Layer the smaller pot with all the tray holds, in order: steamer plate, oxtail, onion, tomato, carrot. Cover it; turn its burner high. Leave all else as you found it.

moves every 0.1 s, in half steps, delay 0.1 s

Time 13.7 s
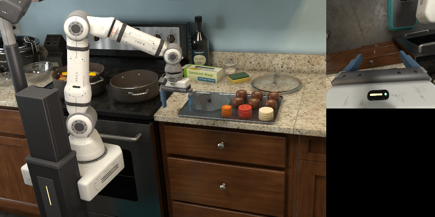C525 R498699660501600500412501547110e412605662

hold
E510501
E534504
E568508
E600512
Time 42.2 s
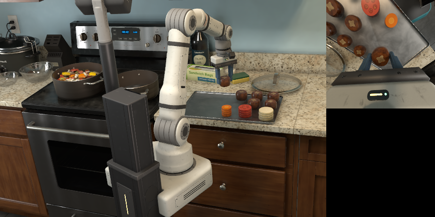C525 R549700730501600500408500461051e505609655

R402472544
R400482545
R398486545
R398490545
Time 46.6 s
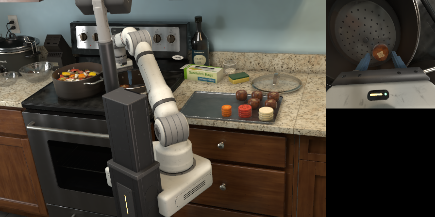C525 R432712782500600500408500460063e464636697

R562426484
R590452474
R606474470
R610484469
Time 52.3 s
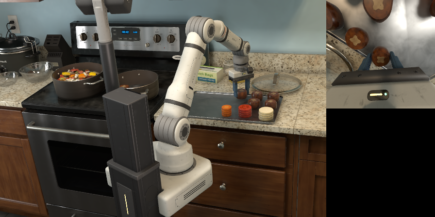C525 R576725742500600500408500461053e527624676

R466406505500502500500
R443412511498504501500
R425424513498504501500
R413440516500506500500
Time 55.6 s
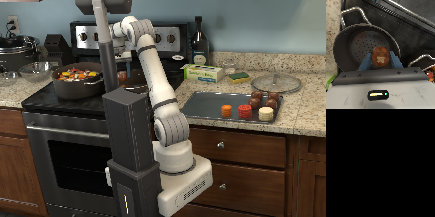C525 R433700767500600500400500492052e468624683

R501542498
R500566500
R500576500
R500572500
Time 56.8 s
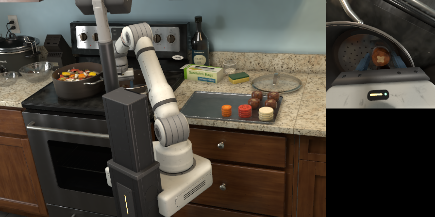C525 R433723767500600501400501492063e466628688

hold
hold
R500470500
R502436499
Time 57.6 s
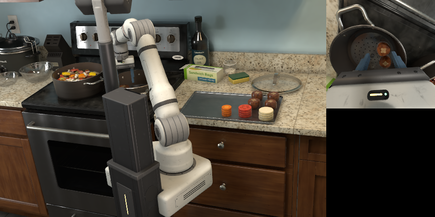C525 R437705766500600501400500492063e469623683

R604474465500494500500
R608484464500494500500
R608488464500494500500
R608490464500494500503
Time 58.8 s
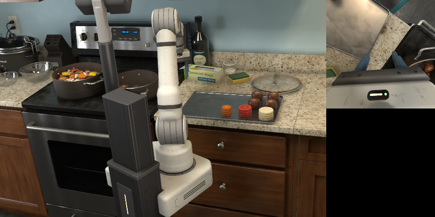C525 R509698741500600501402500479066e495608655

R608500464499494498500
R608502464
R608504464500496500500
R609504465500494500503
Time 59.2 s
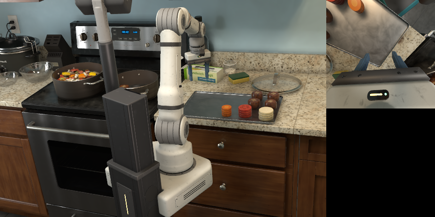C525 R529699734500600501403500476066e499607653

R609506465499494498500
R609508465499494498500
R608512464499494498500
R610514463499494498500
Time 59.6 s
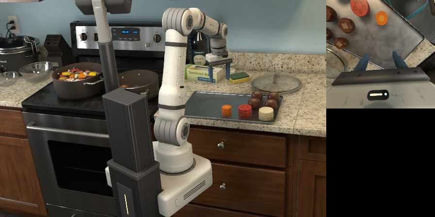C525 R554700726499600501404500471069e507608653

R609520465
R605526466499496498500
R601540467499494498500
R589552471500494500500
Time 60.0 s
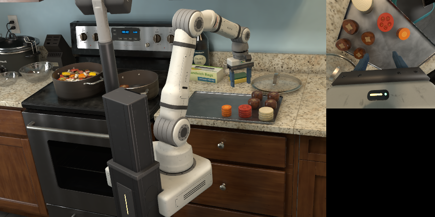C525 R574705719500600501405500468069e515611655

R561558480
R530554490
R508532498
R502510499499500498500
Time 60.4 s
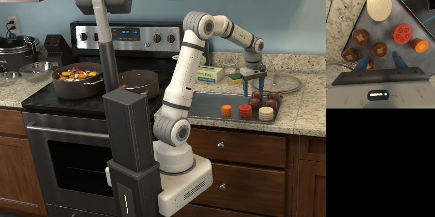C525 R585716715499600501406500466069e524615659

R500500500
hold
hold
hold
R500516500
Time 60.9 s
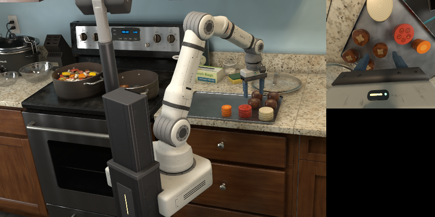C525 R585716715500600500406500466069e525615659

R502532499
R502542499
R500540500
R499536498
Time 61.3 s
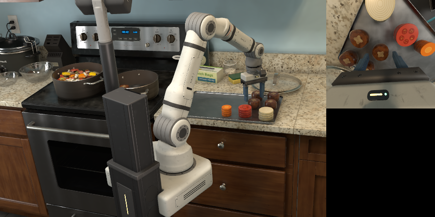C525 R586722715500600500406500466069e527617661

R499530498
R500516500
hold
hold
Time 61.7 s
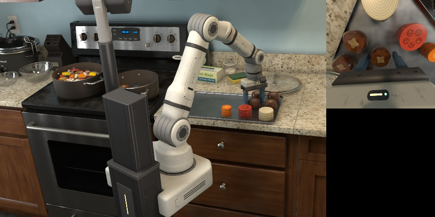C525 R586728715500600500406500466069e529618663

R500500500499500498480
hold
hold
hold
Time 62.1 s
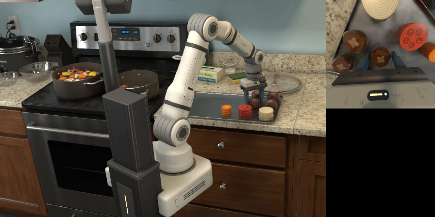C525 R586728715501600500406501466055e529618663

hold
hold
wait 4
R498470501
R494440502
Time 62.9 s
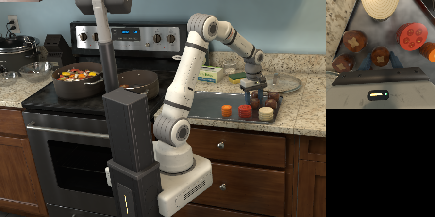C525 R586728715501600500406501466052e528618662

R482414509500502500500
R466406519500504500500
R444412531500508500500
R430426539501510502500
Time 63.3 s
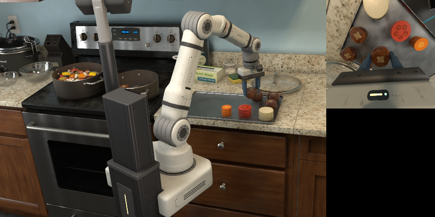C525 R582713717501600500406501467052e522614658

R417444544499510502500
R411456548498510501500
R408466551500512500500
R404472552501512502500
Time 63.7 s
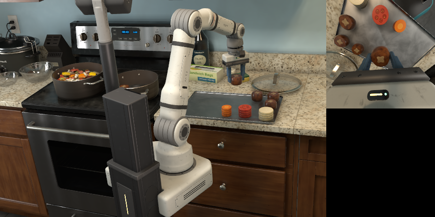C525 R565700726501600499403501475052e512610656

R404478552501512502500
R402484552500512500500
R402488552500512500500
R402492552501512502500
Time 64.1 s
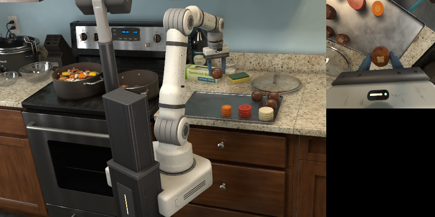C525 R544695737501600500401501484052e505610658

R402496552501514502500
R402498552500514500500
R402498552500512500500
R403500554501512502500
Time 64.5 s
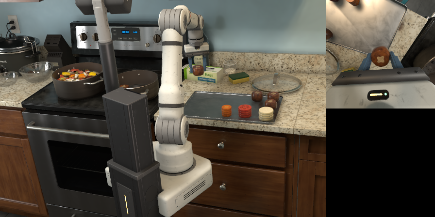C525 R521693750501600499400501494052e498611664

R403500554502512501500
R400500553500512500500
R400500553500512500500
R402502552500512500500
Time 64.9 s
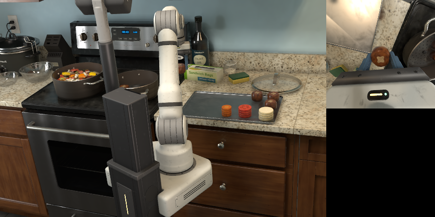C525 R499693761501600499400501504052e492615673

R404502552501512502500
R402502552502514501500
R402504552502514499500
R402504552500512500500
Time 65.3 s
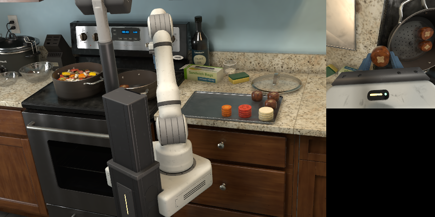C525 R478694773501600500401501513052e485621683

R402506552501512502500
R403508554501512502500
R402510552500512500500
R405516549500512500500
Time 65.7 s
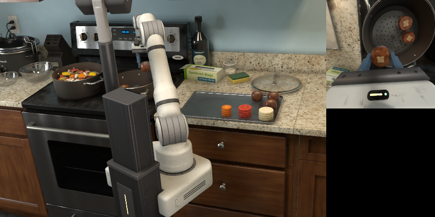C525 R460695783500600500402500521052e478629692

R426520540502510499500
R451522527502506501500
R476514512
hold
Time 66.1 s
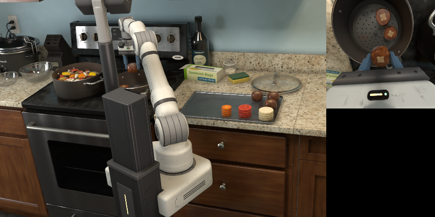C525 R443700792500600500404500528052e469641703

R500498500500500500500
hold
hold
R501520498
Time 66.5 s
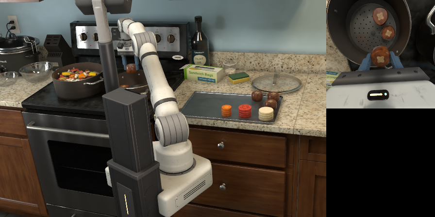C525 R443700792500600500404500528052e469641703

R501542498
R500566500
R500576500
R499574498
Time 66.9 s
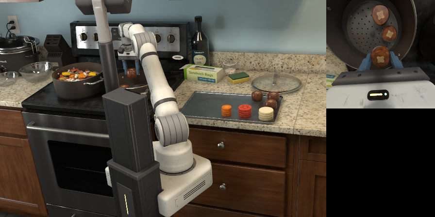C525 R443710792500600500404500528052e468642704

R499560498
R500544500
R500530500500500500511
R500516500
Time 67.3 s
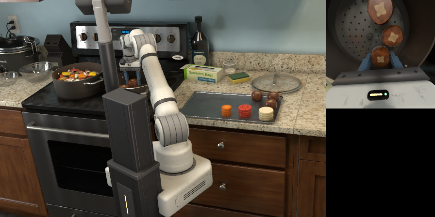C525 R443722792500600500404500528052e468644705

hold
hold
hold
hold
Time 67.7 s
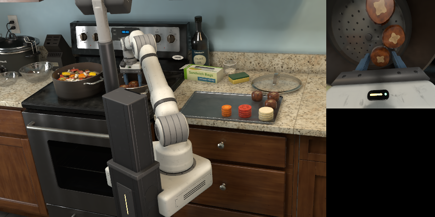C525 R443724792500600500404500528063e468644705

R500468500
R502436499
R511412495
R526410489500496500500
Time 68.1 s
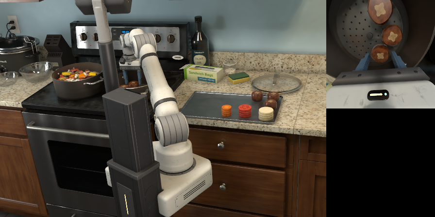C525 R443715792500600500404500528063e469642703

R558428479500492500500
R589454469500488500500
R603472461498486501500
R605482460500486500500
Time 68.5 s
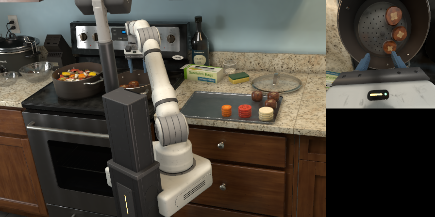C525 R458702787500600500402500522063e478631695

R605488460500486500500
R607490460500486500503
R607492460499486498500
R605494458499486498500
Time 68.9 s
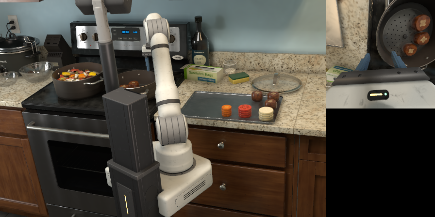C525 R480699778500600500401500511064e488622686

R605496460500486500500
R607498460498486501500
R607498460498486499500
R605498460499486498500
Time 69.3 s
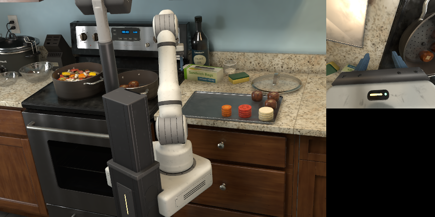C525 R503699769500600500400500501066e496618679

R607498460500486500500
R607498460500486500500
R607500460500486500500
R605500460499486498500
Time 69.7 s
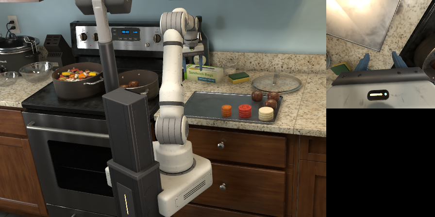C525 R526699761500600500400500490066e504616674

R605502460499486498500
R605504460500486500503
R607506460500486500500
R607508460499486498500
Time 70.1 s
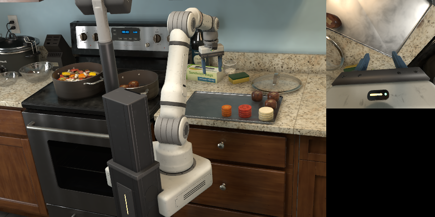C525 R546699753500600500402500481066e510616671

R605512460499486498500
R605514460500486500500
R605520460500486500500
R603526461501486498500
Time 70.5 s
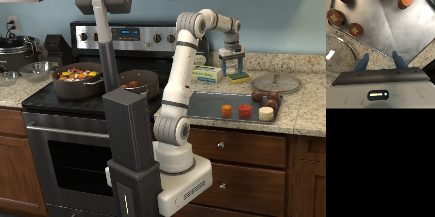C525 R572702743499600500405499469069e522619670

R596538465501488498500
R587550467500490500500
R558558479500492500500
R530552488
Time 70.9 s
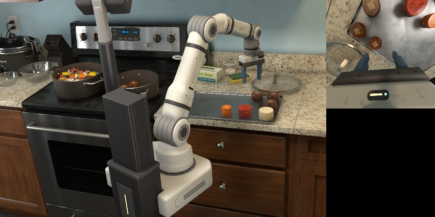C525 R591711736499600500408500461069e532624672

R507530494499498498500
R501510498
hold
hold
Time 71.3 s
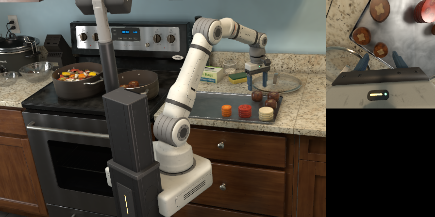C525 R593717735500600500409500460069e533625672

hold
R500514500
R499530498
R499540498
